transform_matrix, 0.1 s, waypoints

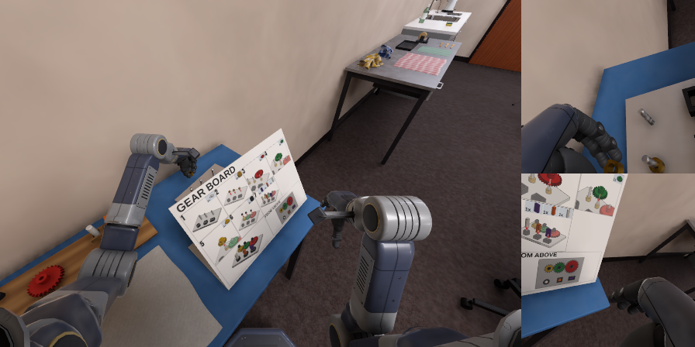R 387 -182 1010, 0 0 -100, 100 0 0, 96, tips 15 -12 123, 21 106 124, 4 106 125, -13 107 122, -28 104 102. L 637 265 944, -1 1 -100, -99 11 1, 11, tips 14 -31 124, 23 -56 125, 6 -58 125, -10 -43 56, -22 -42 51. Base. Head 0 46. Camera 115 1 1476, 70 0 -72, 0 -100 0
right matrix: 0.000 1.000 -0.001 0.387 1.000 0.000 -0.001 -0.182 -0.001 -0.001 -1.000 1.010; gripper: 0.096; thumb: 0.015 -0.012 0.123; index: 0.021 0.106 0.124; middle: 0.004 0.106 0.125; ring: -0.013 0.107 0.122; little: -0.028 0.104 0.102
left matrix: -0.109 -0.994 -0.006 0.637 -0.994 0.109 0.006 0.265 -0.005 0.007 -1.000 0.944; gripper: 0.011; thumb: 0.014 -0.031 0.124; index: 0.023 -0.056 0.125; middle: 0.006 -0.058 0.125; ring: -0.010 -0.043 0.056; little: -0.022 -0.042 0.051
base: 0.000 0.000 0.000
head: 0.002 0.799

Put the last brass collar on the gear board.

right matrix: 0.000 1.000 -0.001 0.387 1.000 0.000 0.000 -0.182 0.000 -0.001 -1.000 1.010
left matrix: -0.131 -0.991 -0.001 0.679 -0.991 0.131 0.004 0.223 -0.003 0.001 -1.000 0.942; gripper: 0.000; thumb: 0.016 -0.045 0.120; index: 0.022 -0.050 0.122; middle: 0.006 -0.051 0.122; ring: -0.010 -0.041 0.057
head: 0.012 0.797
